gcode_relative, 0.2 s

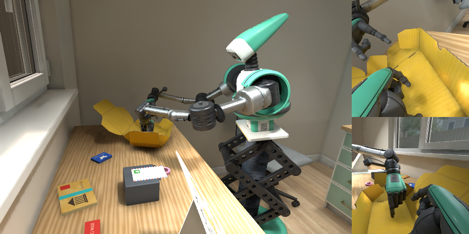R 580 -122 101, -29 62 -73, 58 72 39, 57, tips 15 -2 125, 15 96 126, 6 44 74, -10 40 66, -22 39 59. L 565 26 17, 0 0 -100, 1 100 0, 40, tips 15 -10 124, 15 -86 125, 6 -44 73, -10 -41 64, -22 -39 59. Base. Camera 408 1104 495, 2 -95 -31, -100 -3 5

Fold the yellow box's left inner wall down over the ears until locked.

T1 G91 G1 X2.3 Y8.9 Z-2.4 A2.8 B1.7 C3.6 S57.4
T2 G91 G1 X0.0 Y0.0 Z0.0 A0.0 B0.0 C0.0 S48.5
